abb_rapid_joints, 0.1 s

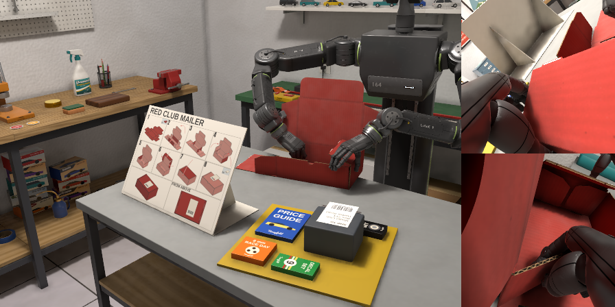R joints 83 60 -111 93 131 -58 -62, 420 -234 25, -35 4 -94, 17 99 -2, 0, tips -3 46 98, 17 34 100, 6 46 105, -9 36 47, -18 36 42. L joints 46 26 -61 106 32 -57 27, 524 -26 70, 18 -16 -97, -72 65 -24, 74, tips 13 3 104, 18 -84 105, 3 -84 105, -10 -83 102, -23 -84 88. Torso joints 737. Base. Camera 1831 447 645, -77 -53 -36, -56 83 -4
T_ROB_R: MoveAbsJ [82.6,59.7,-110.8,92.6,130.7,-57.6,-62.1], vmax, fine, tool0;
T_ROB_R: g_MoveTo 0.0;
T_ROB_R: Set_thumb [-2.9,45.6,98.0];
T_ROB_R: Set_index [17.3,34.4,100.3];
T_ROB_R: Set_middle [6.4,46.4,104.7];
T_ROB_R: Set_ring [-8.9,36.1,46.8];
T_ROB_R: Set_little [-18.5,35.5,42.3];
T_ROB_L: MoveAbsJ [45.8,26.4,-61.4,105.7,32.4,-56.9,26.6], vmax, fine, tool0;
T_ROB_L: g_MoveTo 74.4;
T_ROB_L: Set_thumb [12.6,2.9,104.5];
T_ROB_L: Set_index [18.0,-84.0,105.4];
T_ROB_L: Set_middle [3.2,-84.3,105.1];
T_ROB_L: Set_ring [-10.4,-83.2,101.7];
T_ROB_L: Set_little [-23.3,-83.5,88.1];
Set_torso [737.0];
Set_base [0.0,0.0,0.0];

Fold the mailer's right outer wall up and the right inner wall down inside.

T_ROB_R: MoveAbsJ [82.0,59.5,-110.7,92.0,131.2,-57.6,-62.8], vmax, fine, tool0;
T_ROB_R: Set_thumb [18.1,74.0,78.9];
T_ROB_R: Set_index [15.3,25.4,94.4];
T_ROB_R: Set_middle [3.4,27.0,92.3];
T_ROB_R: Set_ring [-8.6,35.9,46.7];
T_ROB_R: Set_little [-18.0,35.1,42.8];
T_ROB_L: MoveAbsJ [37.1,32.1,-57.2,110.8,23.2,-38.2,27.5], vmax, fine, tool0;
T_ROB_L: g_MoveTo 59.5;
T_ROB_L: Set_thumb [13.1,-13.0,105.5];
T_ROB_L: Set_index [17.4,-76.3,106.9];
T_ROB_L: Set_middle [3.2,-81.2,105.6];
T_ROB_L: Set_ring [-10.4,-80.6,101.8];
T_ROB_L: Set_little [-23.4,-80.8,89.5];
Set_base [0.1,-0.1,0.0];
